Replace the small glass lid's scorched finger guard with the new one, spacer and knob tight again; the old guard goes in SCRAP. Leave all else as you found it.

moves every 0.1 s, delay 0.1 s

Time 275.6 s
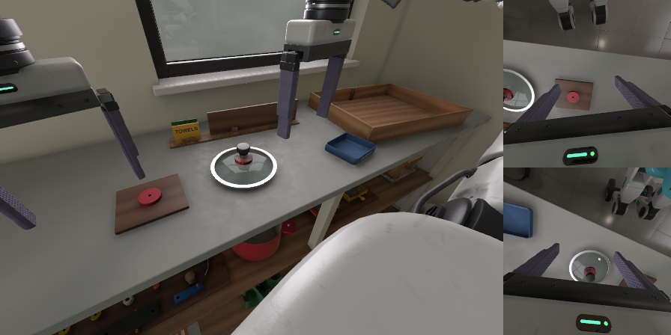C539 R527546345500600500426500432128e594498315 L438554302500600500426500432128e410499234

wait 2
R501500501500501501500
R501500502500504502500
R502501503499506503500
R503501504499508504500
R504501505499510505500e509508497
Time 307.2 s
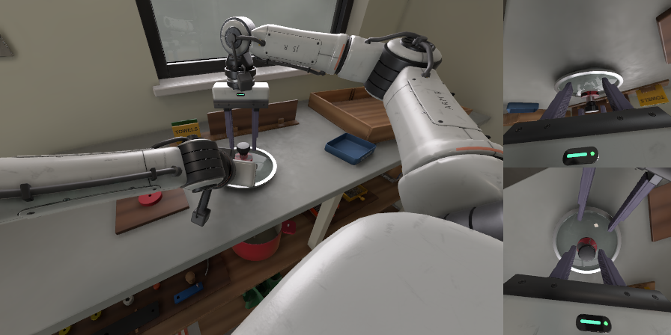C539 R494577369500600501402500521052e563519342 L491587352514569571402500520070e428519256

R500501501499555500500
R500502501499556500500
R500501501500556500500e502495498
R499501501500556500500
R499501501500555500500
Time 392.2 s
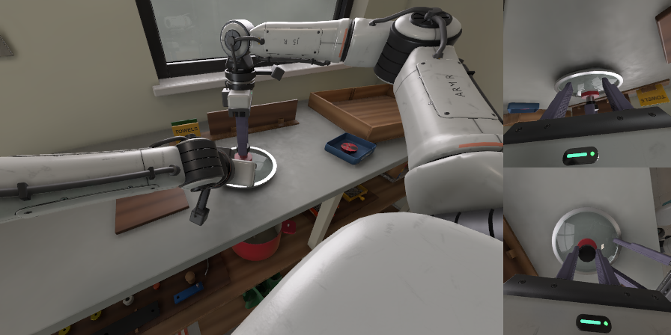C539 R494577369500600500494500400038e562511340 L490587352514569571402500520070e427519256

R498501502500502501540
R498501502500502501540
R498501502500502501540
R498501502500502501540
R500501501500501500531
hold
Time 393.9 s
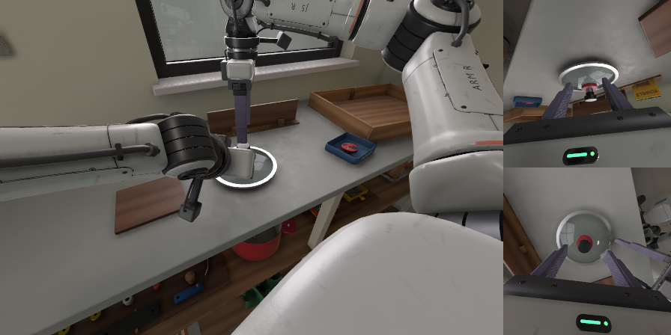C539 R495559365500600500492500400090e564505337 L489575343514570570402500520070e423509250

R502490496 L496486480
L497491487
L499496493
L500499497
hold
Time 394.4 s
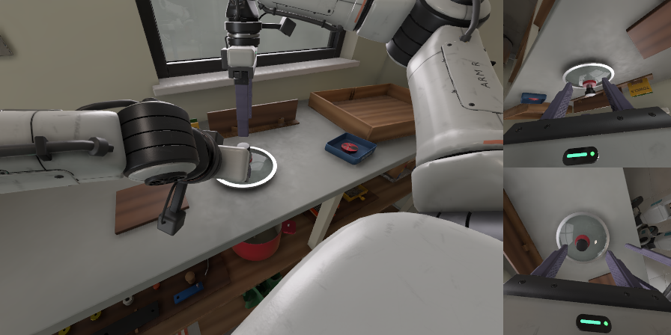C539 R496556364500600500492500400090e564505336 L488571337514571569402500520070e420505246

hold
hold
hold
R500500500
R500499499
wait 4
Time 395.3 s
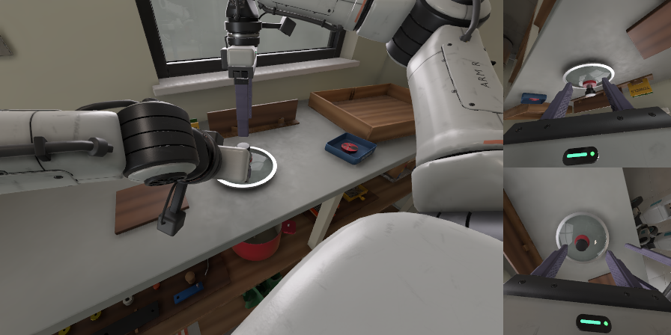C539 R496556364500600500492500400090e564505336 L488571337514571569402500520070e420506246

hold
hold
hold
hold
hold
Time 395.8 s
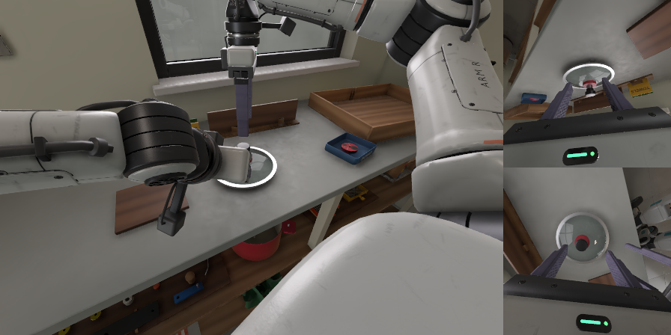C539 R496556364500600500492500400090e564505336 L488571337514571569402500520070e420506246

done
